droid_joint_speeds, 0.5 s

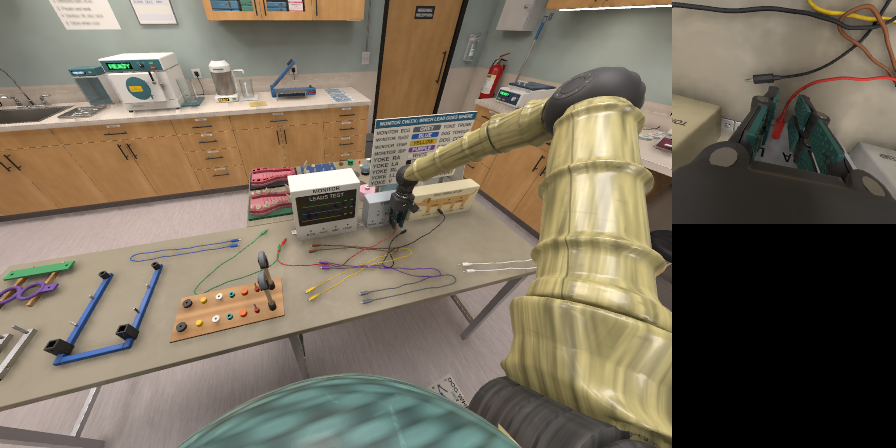R joints 125 41 15 91 -54 -44 18, 775 -487 858, 3 0 -100, 3 100 0, 23. Torso joints 661. Base. Head -16 42. Camera 131 -24 1516, 71 -21 -67, -28 -96 0

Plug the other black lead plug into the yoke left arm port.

[0.31, 0.03, -0.15, 0.22, 0.00, -0.04, 0.26, 0.60, -0.001, 0.000, 0.000, -0.002, 0.00, 0.00]
